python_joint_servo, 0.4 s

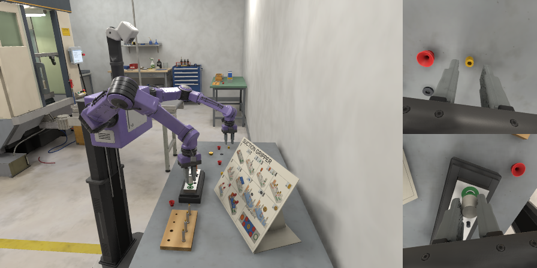R joints 127 26 34 110 -49 -56 -59, 459 -158 104, 0 0 -100, -76 -65 0, 24. L joints 84 67 76 78 -64 -84 -29, 526 470 47, 0 0 -100, 90 43 0, 34. Torso joints 821. Base. Camera 803 -1137 689, -26 90 -34, 96 27 -2
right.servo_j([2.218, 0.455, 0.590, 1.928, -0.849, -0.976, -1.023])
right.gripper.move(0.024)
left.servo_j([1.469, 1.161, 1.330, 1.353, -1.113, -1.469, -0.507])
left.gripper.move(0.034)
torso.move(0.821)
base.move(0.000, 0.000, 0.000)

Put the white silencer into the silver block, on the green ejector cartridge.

right.servo_j([2.206, 0.450, 0.587, 1.925, -0.864, -0.963, -1.020])
right.gripper.move(0.012)
left.servo_j([1.468, 1.160, 1.330, 1.352, -1.113, -1.468, -0.508])
